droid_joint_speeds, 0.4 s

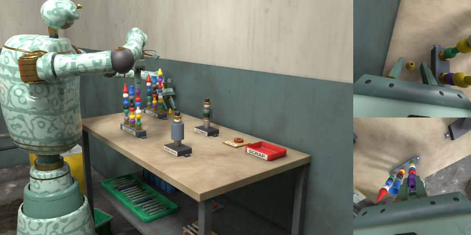R joints 101 5 -77 93 142 -130 121, 411 39 1083, -1 -1 -100, 26 -97 0, 18. L joints 60 61 -59 58 141 -79 -58, 557 443 886, 33 -58 -75, -87 -50 1, 44. Torso joints 319. Base. Camera 540 -1540 1347, 3 97 -25, 100 -3 -1

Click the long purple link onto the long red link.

[0.05, 0.01, 0.00, 0.01, 0.04, 0.01, 0.02, 1.00, 0.00, 0.01, 0.00, 0.02, 0.00, 0.01, 0.01, 0.60, -0.001, 0.000, 0.000, 0.000]
